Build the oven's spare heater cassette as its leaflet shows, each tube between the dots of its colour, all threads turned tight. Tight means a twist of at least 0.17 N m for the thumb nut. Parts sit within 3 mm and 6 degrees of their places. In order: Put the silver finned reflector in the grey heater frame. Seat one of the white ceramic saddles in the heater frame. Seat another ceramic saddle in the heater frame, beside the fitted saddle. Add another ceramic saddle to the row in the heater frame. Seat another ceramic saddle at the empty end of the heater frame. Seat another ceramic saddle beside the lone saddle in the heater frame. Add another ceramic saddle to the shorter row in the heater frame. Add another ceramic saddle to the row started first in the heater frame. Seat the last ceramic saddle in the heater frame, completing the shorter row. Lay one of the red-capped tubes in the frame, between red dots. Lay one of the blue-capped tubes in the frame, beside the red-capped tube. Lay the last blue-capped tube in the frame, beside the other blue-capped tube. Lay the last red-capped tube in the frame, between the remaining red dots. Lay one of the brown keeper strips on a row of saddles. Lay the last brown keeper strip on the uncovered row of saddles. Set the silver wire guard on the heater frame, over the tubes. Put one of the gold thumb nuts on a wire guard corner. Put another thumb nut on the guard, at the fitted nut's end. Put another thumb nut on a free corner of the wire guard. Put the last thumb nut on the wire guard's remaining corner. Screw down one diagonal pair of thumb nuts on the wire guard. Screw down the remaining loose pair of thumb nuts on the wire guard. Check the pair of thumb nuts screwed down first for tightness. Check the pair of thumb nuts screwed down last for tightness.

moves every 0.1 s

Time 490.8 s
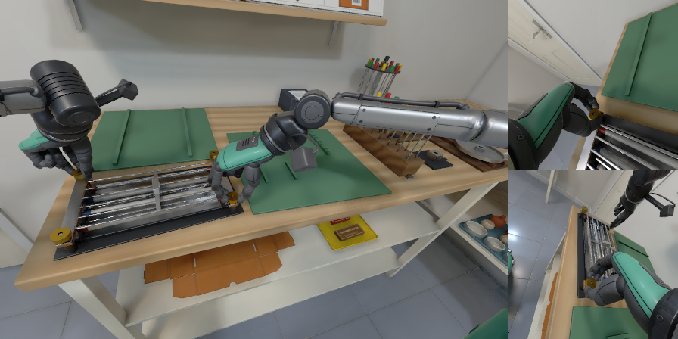C540 R499578323496600500400496509016t517532623i523562624m506563624r491540564l479539557e602522292 L419577333496600502591504458016t515467623i523438624m506436624r490460564l479461557e400520248 E478525

R498498500t501528488i498488496m499487495r499500497 Lt502480492i499508497m500509496r500500497l501499498
Rl500500498 Lt502478491i499510497m500511496l501500498
Rt501528488r500500497l500500498 L498499500500500500500t502474489i498511496m499512495r500500497l500500498
R498498501500505501500l500500498 L498499500500504500500r500500497l500500498
R498498501500512501500 L498499500500512500500t502472489i498513496m499514495l500500498
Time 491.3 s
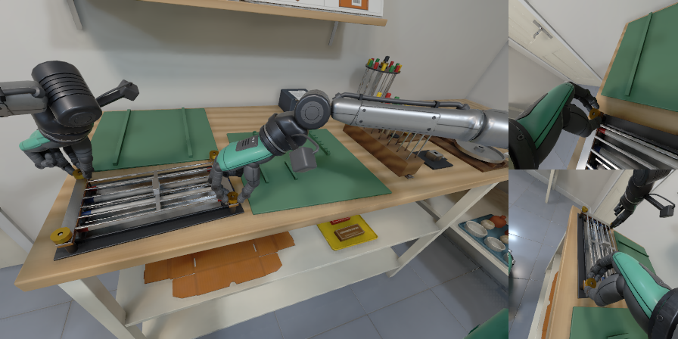C540 R499578323496600500401496511015t517532624i523562624m505562624r490540560l479540554e602522291 L419578333496600502590504457015t516467623i523439624m506436624r491460560l479461554e400520248 E478525

R499498501501517500500r500501497l500501498e503493495 L498499500500518500500r500499497l500499498e488496485
R499499501501519500500 L498499500500520500500
R499499501501520500500 L499499500500520500500
R499499501500520500500 L499499500500520500500t501471487r499499499l500499499
R499499501500519500500t500529488r499501499l500501499 L499499500500520500500
